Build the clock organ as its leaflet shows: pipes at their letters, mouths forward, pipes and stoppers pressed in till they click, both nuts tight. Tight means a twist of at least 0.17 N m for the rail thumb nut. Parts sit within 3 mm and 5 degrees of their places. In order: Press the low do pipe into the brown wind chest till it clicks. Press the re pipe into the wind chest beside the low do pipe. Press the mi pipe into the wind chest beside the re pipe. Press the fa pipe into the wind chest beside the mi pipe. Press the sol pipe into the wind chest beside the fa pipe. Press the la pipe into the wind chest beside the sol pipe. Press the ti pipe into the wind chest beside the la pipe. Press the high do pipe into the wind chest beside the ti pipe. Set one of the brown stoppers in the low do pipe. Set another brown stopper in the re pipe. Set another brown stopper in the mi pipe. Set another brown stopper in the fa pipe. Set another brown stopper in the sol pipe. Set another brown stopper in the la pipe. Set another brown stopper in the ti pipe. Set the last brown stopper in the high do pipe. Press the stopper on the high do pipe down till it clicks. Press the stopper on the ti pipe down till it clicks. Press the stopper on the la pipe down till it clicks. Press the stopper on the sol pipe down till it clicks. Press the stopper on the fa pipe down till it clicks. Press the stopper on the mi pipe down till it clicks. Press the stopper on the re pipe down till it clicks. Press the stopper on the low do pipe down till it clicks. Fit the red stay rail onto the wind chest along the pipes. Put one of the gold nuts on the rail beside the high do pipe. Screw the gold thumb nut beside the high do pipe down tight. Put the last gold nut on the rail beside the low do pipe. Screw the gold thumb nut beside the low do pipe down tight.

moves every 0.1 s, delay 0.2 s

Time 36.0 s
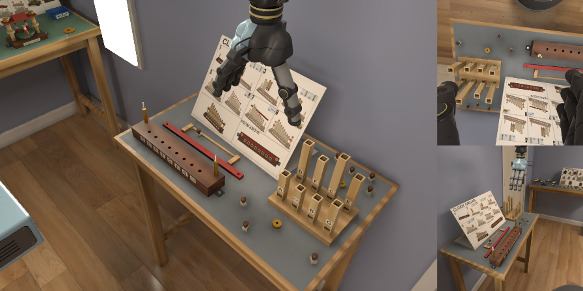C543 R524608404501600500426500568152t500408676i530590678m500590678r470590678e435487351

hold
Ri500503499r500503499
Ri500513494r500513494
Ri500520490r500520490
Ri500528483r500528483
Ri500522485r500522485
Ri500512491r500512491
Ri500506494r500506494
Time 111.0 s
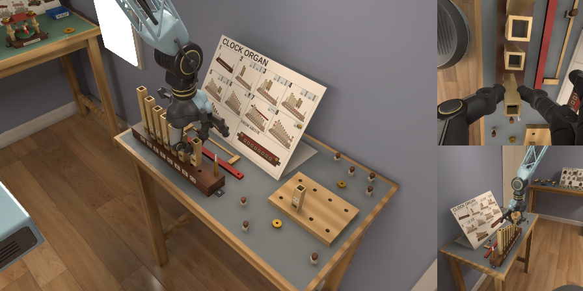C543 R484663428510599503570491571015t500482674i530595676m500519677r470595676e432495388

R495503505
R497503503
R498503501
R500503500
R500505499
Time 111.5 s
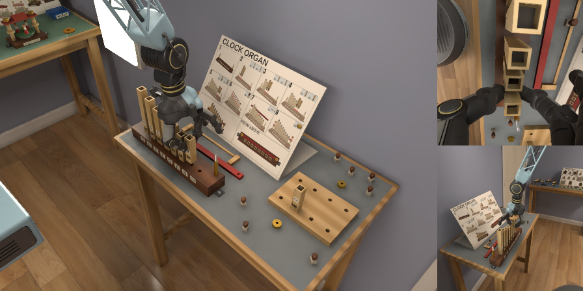C543 R481664431513599501569491571015t500482674i530595676m500519677r470595676e429496392

R500506500
R500505500
R500503500
hold
R500501500
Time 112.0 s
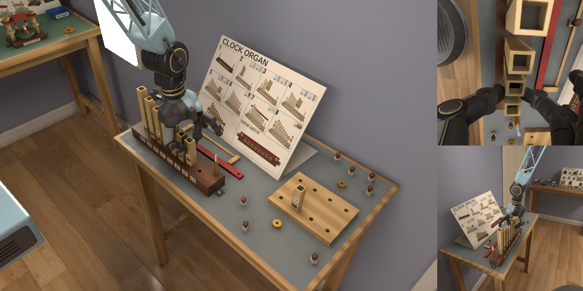C543 R481666431513599501569491571015t500482674i530595676m500519677r470595676e430498394

hold
hold
R500502500
R500504500
hold
hold
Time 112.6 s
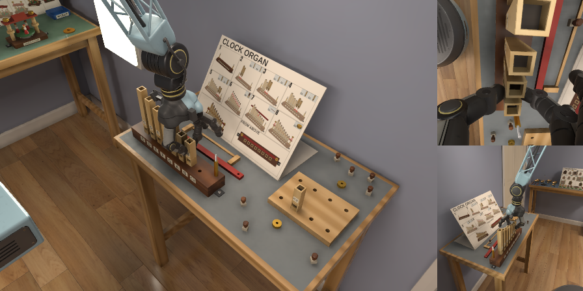C543 R481668431513599501569491571015t500482674i530595676m500519677r470595676e430498394

hold
Rt500524488m500462480
Rt500509497m500486495
Rt500499500m500499500
Rm500500499
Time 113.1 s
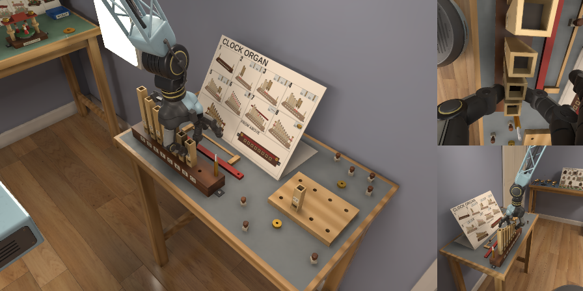C543 R481668431513599501569491571015t500481674i530595676m500520678r470595676e431498394

Rt500499500m500500499
hold
Rt500497500m500501500
Rt500492500i500510495m500506500r500510495
Rt500489501i500517491m500507500r500517491
Rt500492501i500517490r500517491
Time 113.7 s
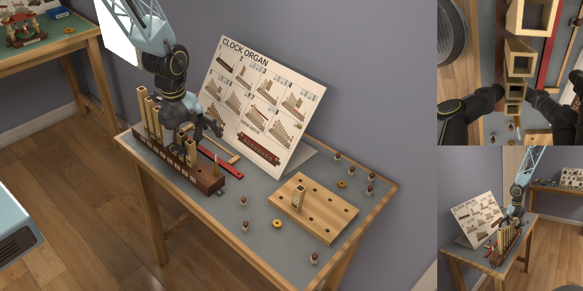C543 R481668431513599501569491571022t500478674i530595676m500523678r470595676e431498394

Rt500496501i500516489m500502500r500516490
Rt500499501i500514489r500514490
Ri500511492r500511491
Ri500507495
R500499500
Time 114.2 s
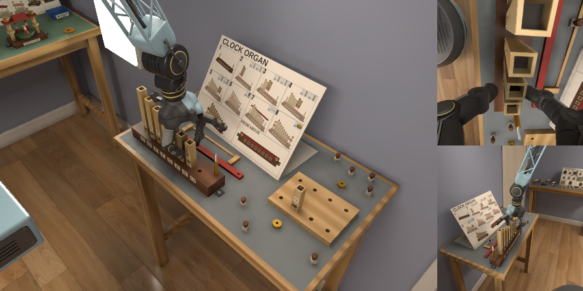C543 R481668431513599501569490571036t500469675i530619661m500529678r470620661e431498394

R501496499501501502500i500501499r500503497
R503493498502502504500r500503497
R505491497503502506500
R504491497502501506500
R503494499i500502498r500503497
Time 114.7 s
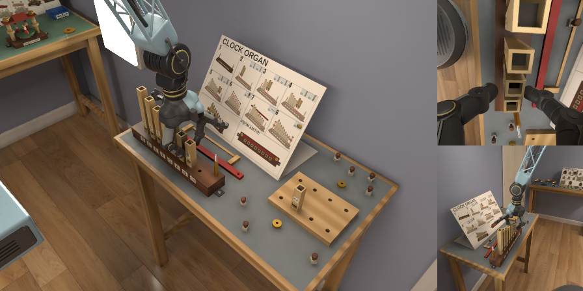C543 R482666431509600502571492570036t500470676i530623658m500529678r470619662e434497389

Rr500503497
R500500501501500501500r500503497
Ri500503497r500503497
hold
R499500500t500501500i500502498r500508493
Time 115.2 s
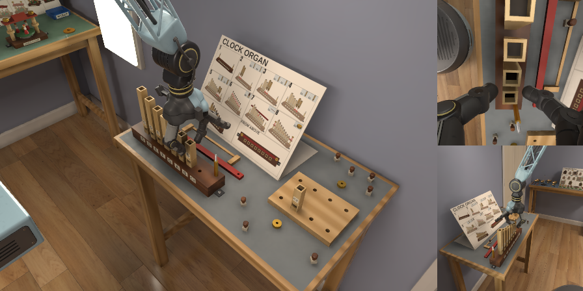C543 R483664431505600504572494570036t500470676i530622659m500529678r470617664e436497385

R499500499500499500500t500505500m500496500
R501500498500497500500t500508500m500492500
R501500499t500511500m500490500
Rt500507500
Rt500508497i500501499m500488496r500502498
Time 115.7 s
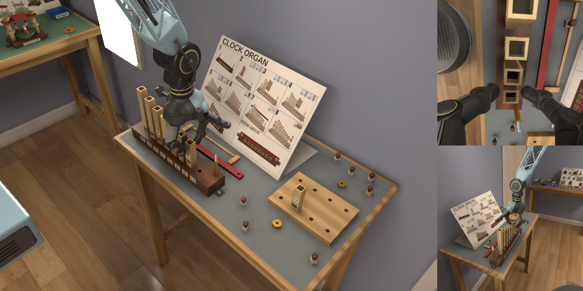C543 R483664430504600505570494571026t500474676i530622660m500524678r470621661e437497384

Rt500520491i500499501m500469485r500499500
Rt500531483i500495504m500454471r500496503
R500501500t500532483i500493506m500453470r500494505
R500505500500502500500t500533483i500492506m500452470r500495504
R499509500500503500500t500532483i500492506r500496502
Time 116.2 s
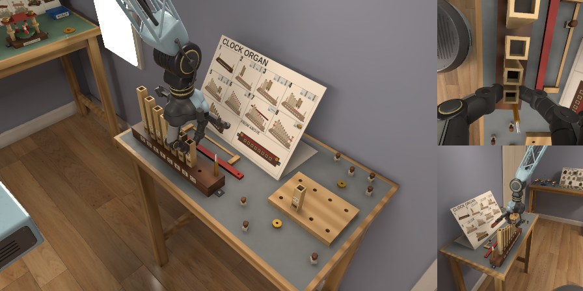C543 R483664430504600505570494571015t500480674i530618663m500519677r470614666e437497385

R499511500i500493505r500497502
R499513500r500498501
R500513500i500498501r500494504
hold
R500507501i500498501m500452471r500495503
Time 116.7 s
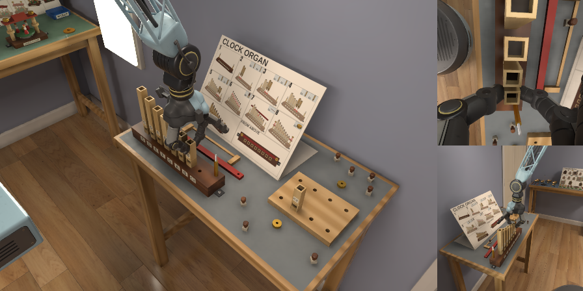C543 R483665430505600505572493569014t500481673i530608670m500519676r470609669e437498386

R500502501i500496502r500499501
R499498501
R499496501i500495503
R499496500i500495502r500503498
hold
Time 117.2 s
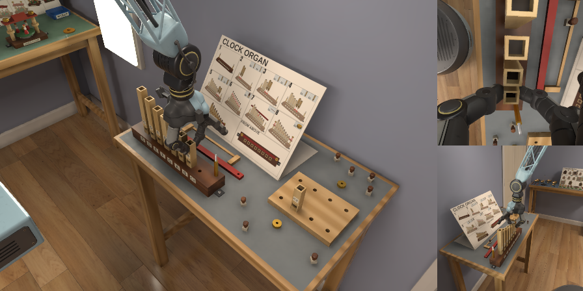C543 R483665430505600505572494569015t500481674i530604672m500519676r470605672e437497385

hold
R500497501t500517493i500501500m500473488r500501499
Rt500501500i500502499m500499500r500499500
Rt500499500m500501500
R499496501
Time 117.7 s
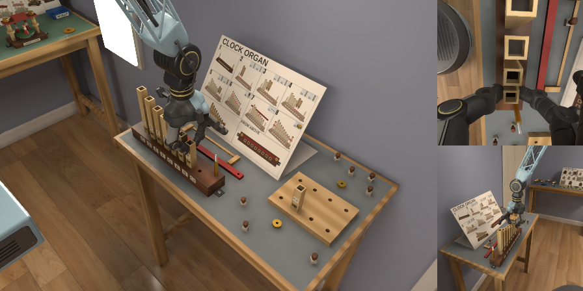C543 R483665430504600504572494569016t500480675i530600674m500519677r470603674e437497385

R499486500t500500499i500501500m500500499r500505497
R502475499t500500499
R513467493t500496499i500502499m500504500r500507496
R526467487t500491501i500512493m500509501r500511493
R539473480t500491501i500515490r500516489
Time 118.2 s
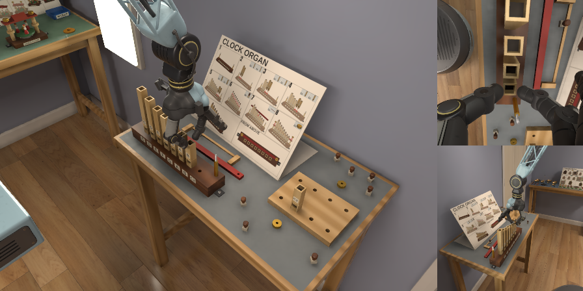C543 R484655429505600505571493570020t500478674i530602673m500521677r470602674e432493380

R547480477t500493501i500517488m500506501r500512491
R550490474i500510491r500507495
R551497474t500497501i500510492r500510492
R551502474i500505496m500501500
R551505474i500503497r500506494
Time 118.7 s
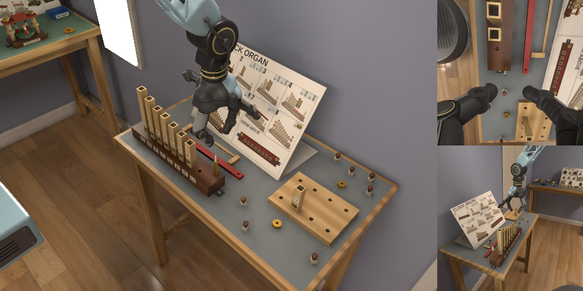C543 R508646418504600504572494570038t500469675i530619662m500530678r470618663e439493371

R551509474i500504496r500504496
R551513474r500504496
R550516475
R548519476
R545522478
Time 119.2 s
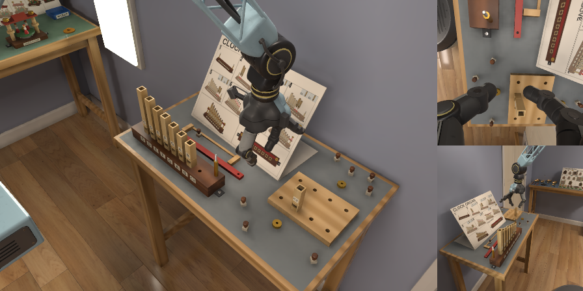C543 R534651404504600504572494570040t500467676i530624657m500530678r470621660e456503366

R540523480
R532520484r500505496
R523515488
R512508494r500503497
hold
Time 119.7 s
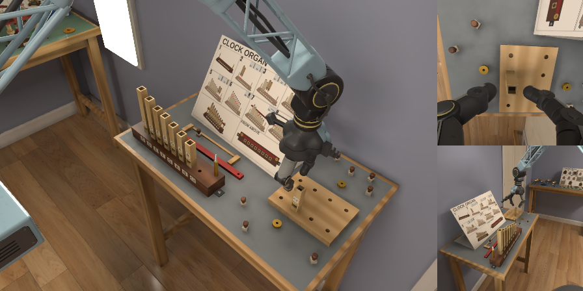C543 R553662395504600504572495570040t500467676i530624657m500530678r470624657e470516362

hold
hold
R500510500t500502500m500499500
R500520500t500506500m500495500
R500523501t500509500m500492500
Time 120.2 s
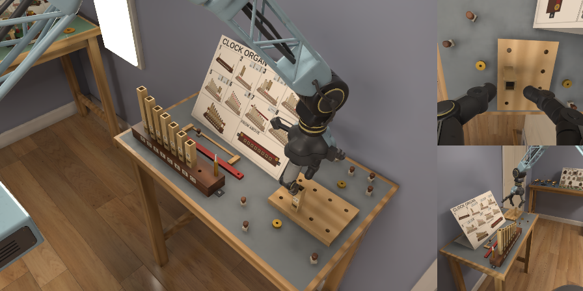C543 R554663394505600504572494569040t500468676i530625657m500530678r470625657e471517362

R500517501t500511500m500489500
R499509500t500511500m500489500
Rt500509497i500498502m500488496r500497502
R500500500t500520491i500494505m500471486r500493506
Rt500530484i500493506m500454472r500493506
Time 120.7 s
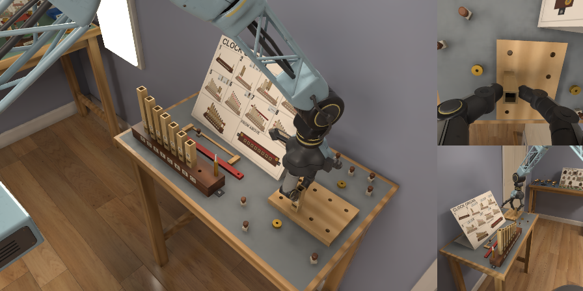C543 R554671394504600504572494569018t500479676i530624657m500520678r470624657e474521363

Rt500533482i500492506m500452469r500492506
R500498500i500492506m500451469r500492506
R500489500i500492506r500492506
R497479501t500532483i500492505r500492505
R484473506i500492505r500492505
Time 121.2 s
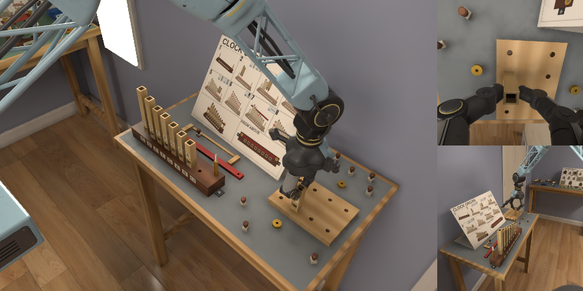C543 R554670394504600504572494569015t500481675i530613666m500519677r470613666e474520363

R470472513i500492505r500492505
R460472518i500492505r500492505
R455472520500500500500i500492505r500492504
R454473519i500493504r500494503
R454472520r500495502
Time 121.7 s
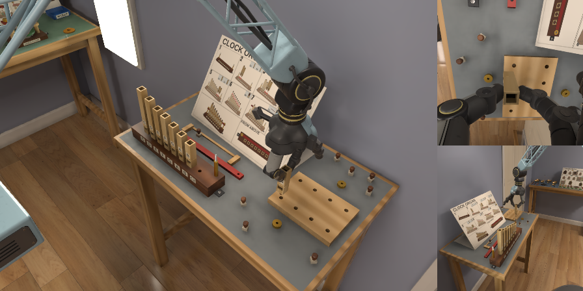C543 R539656401505600504572493569015t500481675i530601674m500519677r470601674e460506365

R454472520500500500500
R454472520
R454473520
R454474520
R453477520
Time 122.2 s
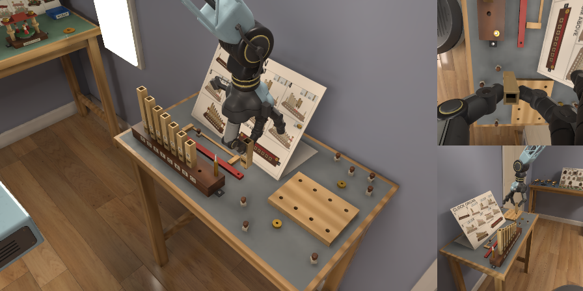C543 R515641411507600505572492569015t500481675i530597676m500519677r470596676e439492367

R453484520
R459505518501500500500
R468529514
R482546508
R493550503
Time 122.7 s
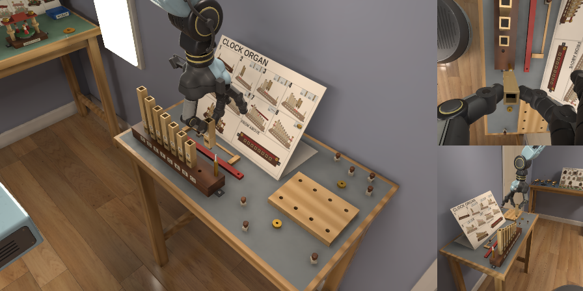C543 R493640420507600506572491569015t500481675i530597676m500519677r470596676e427487369

R498544500
R499534499
R500518500e514509505
R500506500
hold
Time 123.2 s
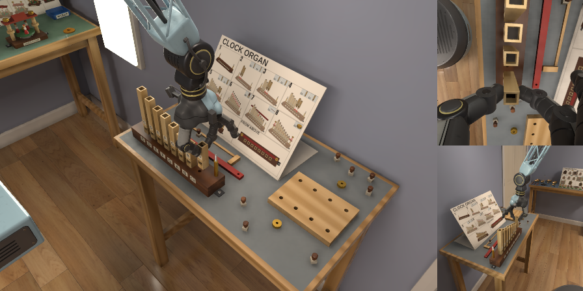C543 R491660421506600505572492569015t500481675i530597676m500519677r470596676e438495377

hold
R497501503499499500500
R494502505499497500500
R492502506
R493502505
